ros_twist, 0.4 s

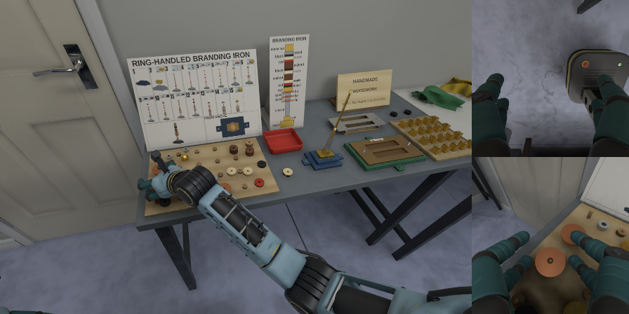R 565 131 818, 64 55 -53, 65 -76 0, 50, tips 19 -33 131, 19 33 131, -19 33 131, -19 -33 131. L 251 370 788, 0 0 -100, 0 -100 0, 112, tips 19 66 131, 19 -66 131, -19 -66 131, -19 66 131. Base. Head -12 45. Camera 132 -15 1302, 69 -15 -71, -21 -98 0

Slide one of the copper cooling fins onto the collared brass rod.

right_twist: {linear: {x: 0.000, y: 0.000, z: 0.000}, angular: {x: 0.00, y: 0.00, z: 0.00}}
right_gripper: {position: 0.037}
right_thumb: {thumb_x: 0.000, thumb_y: 0.020, thumb_z: 0.000}
right_index: {index_x: 0.000, index_y: -0.019, index_z: 0.000}
right_middle: {middle_x: 0.000, middle_y: -0.021, middle_z: 0.000}
right_ring: {ring_x: 0.000, ring_y: 0.019, ring_z: 0.000}
left_twist: {linear: {x: 0.000, y: 0.000, z: 0.000}, angular: {x: 0.00, y: 0.00, z: 0.00}}
left_gripper: {position: 0.112}
left_thumb: {thumb_x: 0.000, thumb_y: 0.000, thumb_z: 0.000}
left_index: {index_x: 0.000, index_y: 0.000, index_z: 0.000}
left_middle: {middle_x: 0.000, middle_y: 0.000, middle_z: 0.000}
left_ring: {ring_x: 0.000, ring_y: 0.000, ring_z: 0.000}
cmd_vel: {linear: {x: 0.000, y: 0.000}, angular: {z: 0.000}}
head: {pan: 0.00, tilt: 0.00}
